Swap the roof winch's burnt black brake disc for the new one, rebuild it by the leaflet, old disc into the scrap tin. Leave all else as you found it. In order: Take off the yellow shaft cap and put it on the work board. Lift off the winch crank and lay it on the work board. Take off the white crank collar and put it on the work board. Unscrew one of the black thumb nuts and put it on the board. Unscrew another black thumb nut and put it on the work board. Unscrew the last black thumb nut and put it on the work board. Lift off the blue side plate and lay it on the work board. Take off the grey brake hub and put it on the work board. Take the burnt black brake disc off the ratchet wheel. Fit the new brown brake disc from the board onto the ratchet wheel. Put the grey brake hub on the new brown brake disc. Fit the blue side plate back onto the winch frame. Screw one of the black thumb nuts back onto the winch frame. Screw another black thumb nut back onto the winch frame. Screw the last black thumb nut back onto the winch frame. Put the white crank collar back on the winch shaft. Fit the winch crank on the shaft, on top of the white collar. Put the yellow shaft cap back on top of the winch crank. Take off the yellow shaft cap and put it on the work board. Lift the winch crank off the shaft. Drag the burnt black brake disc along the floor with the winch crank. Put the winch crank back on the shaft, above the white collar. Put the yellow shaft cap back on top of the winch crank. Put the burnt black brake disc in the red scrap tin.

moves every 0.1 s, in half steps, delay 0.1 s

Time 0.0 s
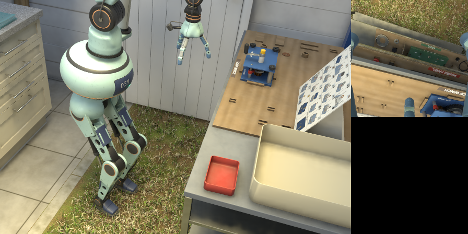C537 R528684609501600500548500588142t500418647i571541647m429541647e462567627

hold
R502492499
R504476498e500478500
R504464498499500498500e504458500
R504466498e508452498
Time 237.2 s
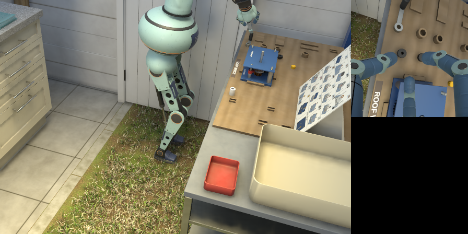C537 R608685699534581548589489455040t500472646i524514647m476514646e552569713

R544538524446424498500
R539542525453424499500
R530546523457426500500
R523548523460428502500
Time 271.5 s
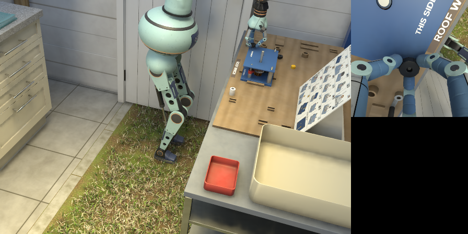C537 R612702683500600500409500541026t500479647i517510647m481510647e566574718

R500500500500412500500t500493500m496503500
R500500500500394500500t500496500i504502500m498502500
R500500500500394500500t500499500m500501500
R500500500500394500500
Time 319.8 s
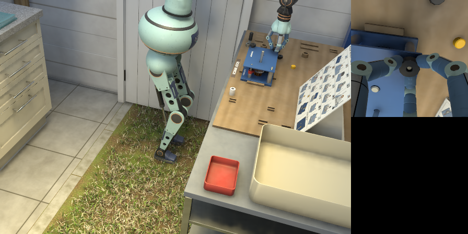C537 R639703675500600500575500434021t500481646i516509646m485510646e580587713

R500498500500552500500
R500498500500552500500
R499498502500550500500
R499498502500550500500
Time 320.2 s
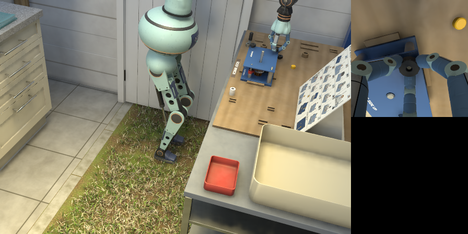C537 R639702675500600500545500410021t500481646i516509646m485510646e580587713

R500498500500550500500t500517491i479490488m519484487
R500498500499552502500t500519490i476488486m522482485
R500498500499550502500t500521488i474487483m524480482
R502498501498552499500t500522487i472487482m525480480
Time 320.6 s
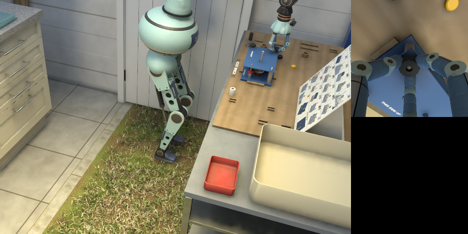C537 R639703675500600500508500400021t500481646i517508646m485510646e581588713

R502498501498548499500
R502498501500536500500m524479481
R502498501500524500500
R500498500500520500500t500522488m523477481
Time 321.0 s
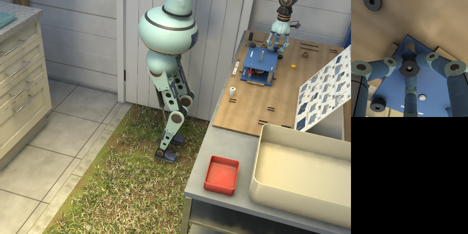C537 R639703676500600500475500403021t500482645i517508646m486511646e580587713

R501498498500518500500
R500500500500498500500
Ri471489482m522476481
hold
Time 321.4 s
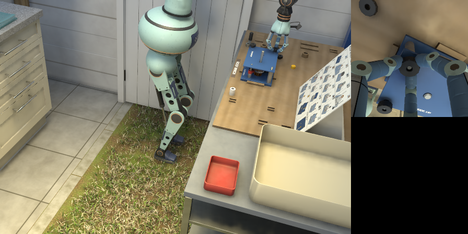C537 R639703676500600500467500405021t500481646i517508646m486511646e580587713

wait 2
Rt500519490i476489486m520479484
Rt500508497i489496495m509491495
Rt500499500i501500500m499500500
Rt500497500i502502500m498501500
Rt500496500i503503500m496502500
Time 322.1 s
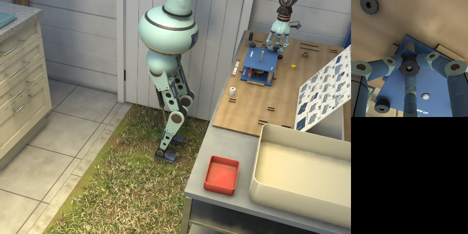C537 R639703675500600500469500405022t500481646i518508646m485511647e580587713

Rt500493500i505504500m492503500
Ri504504500m491503499
Rt500497500m495501500
hold
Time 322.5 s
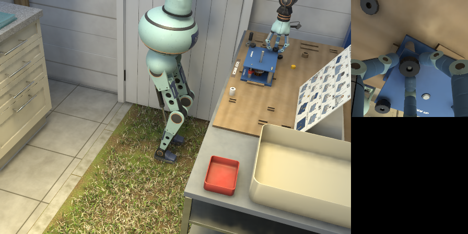C537 R639703676500600500469500405036t500473646i523512646m478514646e580587713

hold
R500476500t500499500i501501500
R502454504500492500500m499500500
R512458514500460500500
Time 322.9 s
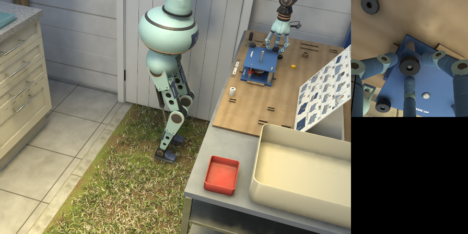C537 R639701676500600500469500405039t500473646i524514646m476514647e580586713

R520476526500426500500
R525490532501406498500
R526496535503398500500
R526500535502396501500
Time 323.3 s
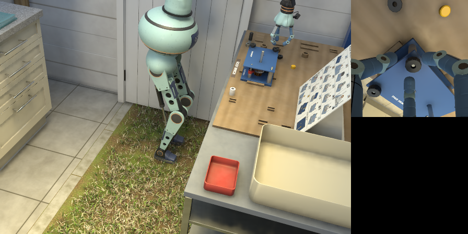C537 R643694680500600500516500401040t500472646i524514646m476514647e579584717

R526502535500396500500
R524508534501396498500
R522518530501396498500
R522526527500396500500
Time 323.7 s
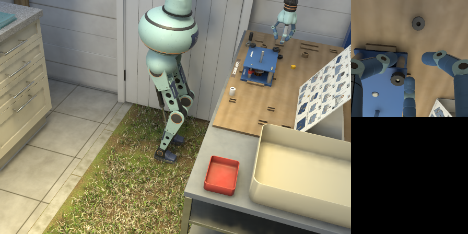C537 R648695688500600500582500442041t500472646i524514646m475514647e582585720

R520530526500394500500
R519532528500394500500
R516534525500396500500
R512534517503400500500
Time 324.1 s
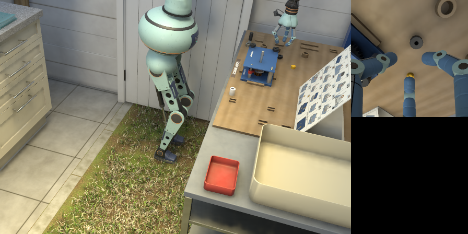C537 R652701694500600500599500517041t500472646i524514646m475514647e586589721

R507536511503408500500
R505530504500428500500
R502522501500450500500
R500510500500474500500
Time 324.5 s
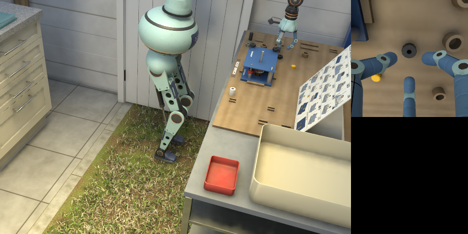C537 R654709697499600500567500574041t500472646i524514646m475514647e590593722

hold
hold
hold
R500516500
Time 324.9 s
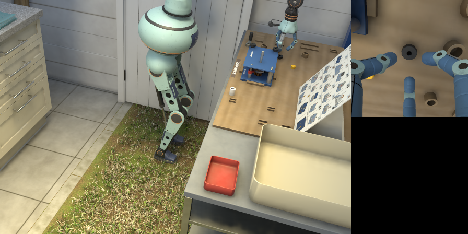C537 R654710697499600500558500581041t500472646i524514646m475514647e591594721

R500534500
R500546500501500498500
R500546500
R499538502
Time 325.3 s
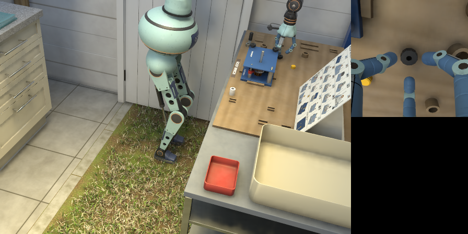C537 R654716697500600500558500581041t500472646i524514646m475514647e593597720

R500524500
R500512500
hold
hold
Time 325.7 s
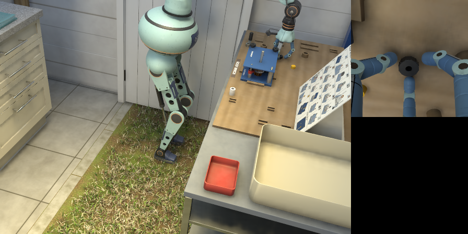C537 R654722697500600501558500581041t500472646i524514646m475514647e595600720

Rt500504500i497498500m504498500
hold
Ri497498500m504498500
Rt500504500i497498500m504497500
Ri497498501m504497500
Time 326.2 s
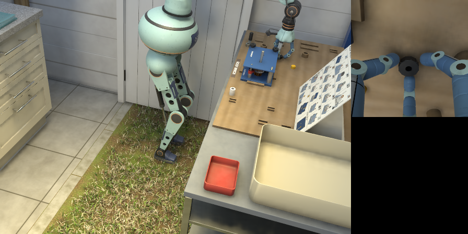C537 R654722697500600501558499581034t500475646i522513646m479512647e595600720

Rt500504501i497498501m504497500
Rt500504500i496498500m505498500
Rt500499500i495497500m502499500
Rt500499500i497498500m500500499
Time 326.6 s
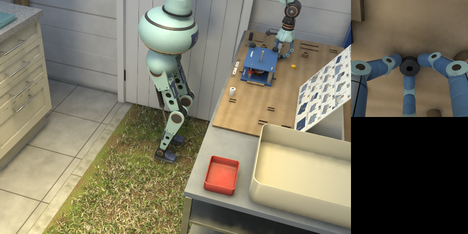C537 R654722697500600501558499581026t500479647i519511647m482510647e595600720

Rt500506498i492496496m508495496
Rt500513495i486492492m515492492
hold
Rm515492493
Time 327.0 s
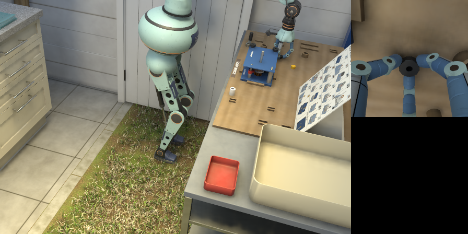C537 R654722697500600501558500581023t500480646i516509647m483509646e595600720

hold
hold
R500478500
R498452499500498500500
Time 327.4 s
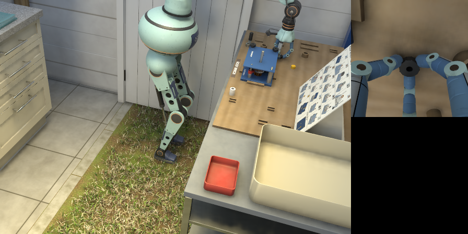C537 R654722697500600501558499581022t500480646i517509646m484509647e595600720

R498426496500488500500
R494410488500476500500
R487404467500466500500t500511495i486494493m515491492
R478410447500460500500
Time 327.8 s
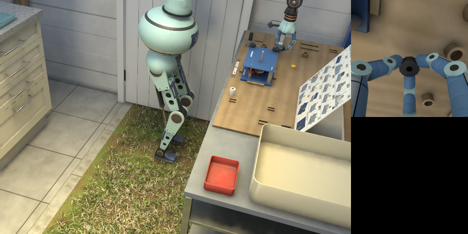C537 R654707696500600500551499586022t500480646i517509646m484509647e589592721

R469438425500460500500t500513494i484493491m517490490
R461460407500458500500t500514494i482491490m519489489
R457480398500458503500t500515493m520489488
R455486394499458502500
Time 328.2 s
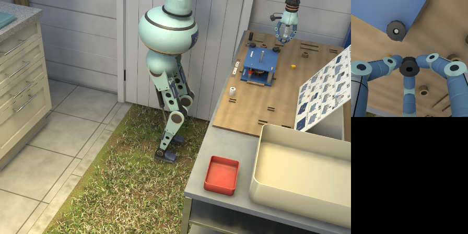C537 R647693680501600500523500597022t500481646i516509646m484509646e581586716

R455490394500458500500
R455488394500458500500
R454490393500458500500
R455490394500458500500
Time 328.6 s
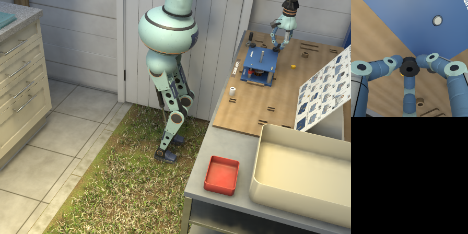C537 R638690657500600501491499600022t500481646i516509646m484509646e577588706

R457490398500460500500
R461490407497464500500
R470492428497472500500
R480496451500480500500
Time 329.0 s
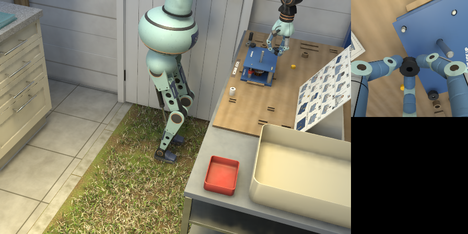C537 R629688638500600501465499594022t500481646i516509646m484509646e573594695

R490498477500490500500t500512494i484493492m517490490
R498500493t500510496i487495494m515492492
hold
hold
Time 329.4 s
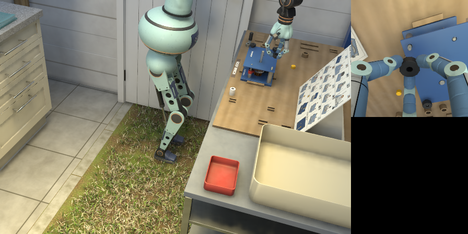C537 R625687629500600501454499589022t500481646i516509646m484510646e572597691

hold
hold
R500522500
R498544499
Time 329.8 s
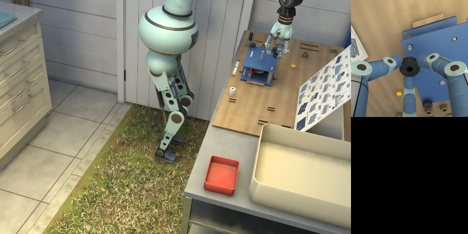C537 R625687629500600500454500589022t500481646i516510646m484510646e572597691

R498550499
R498546499498500499500
R497534500
R499522502
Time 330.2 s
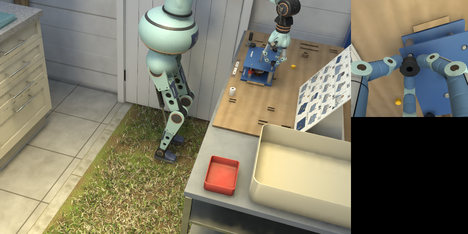C537 R625697628500600500454500589022t500481646i516510646m484510646e574600690

R500516500
R500514500
R500508500
hold
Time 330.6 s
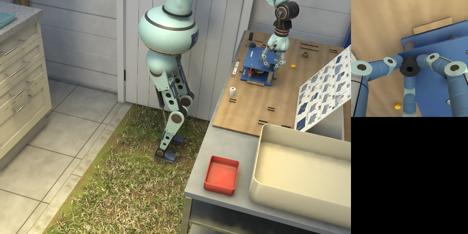C537 R625701628500600500454500589022t500481646i516510646m484510646e574601689

R500502500t500512495i485494493m517490491
Rt500510496i487495494m515492492
R500502500500502500500t500512495i485494493m517491491
R500502500500512500500t500513494i483493492m519489489
R500502500500524500500t500514493i481492490m521488488
R500502500500542500500
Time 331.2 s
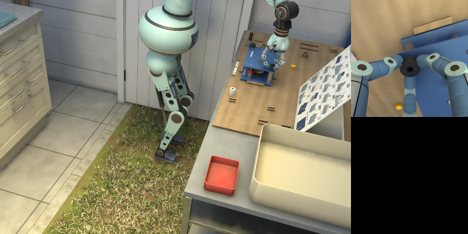C537 R625701628500600500457500590022t500481646i517510646m484510646e574601689

R500502500500560500500m520488488
R500502500500582500500
R502502501500596500500
R502502501499604502500
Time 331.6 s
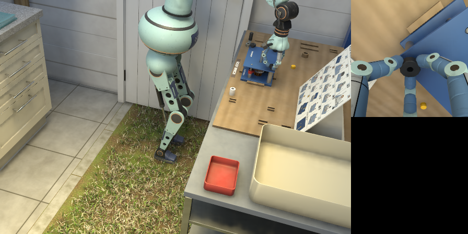C537 R625701628501600500500500600022t500482646i517509646m484511646e574601689

R502502501500606503500
R503502500500606500500
R501502498500606500500i480494491m520487488
R500502500500606500500
